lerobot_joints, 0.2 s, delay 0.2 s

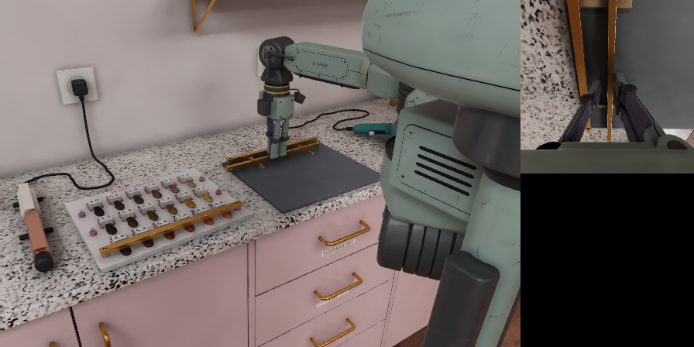R joints 57 103 -91 74 -77 92 109, 798 -201 40, 0 1 -100, -100 4 0, 20. Torso joints 565. Base. Camera 0 416 476, 73 -52 -45, -58 -82 1
{"j1.pos": 57.3, "j2.pos": 102.9, "j3.pos": -91.1, "j4.pos": 74.2, "j5.pos": -76.7, "j6.pos": 92.4, "j7.pos": 109.4, "grip.pos": 17, "t1.pos": 565.1, "forward.pos": 0.0, "left.pos": 0.0, "turn_left.pos": 0.0}

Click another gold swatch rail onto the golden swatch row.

{"j1.pos": 56.1, "j2.pos": 103.0, "j3.pos": -91.2, "j4.pos": 72.3, "j5.pos": -76.7, "j6.pos": 92.8, "j7.pos": 108.7, "grip.pos": 17, "t1.pos": 565.1, "forward.pos": -0.1, "left.pos": -0.1, "turn_left.pos": 0.0}
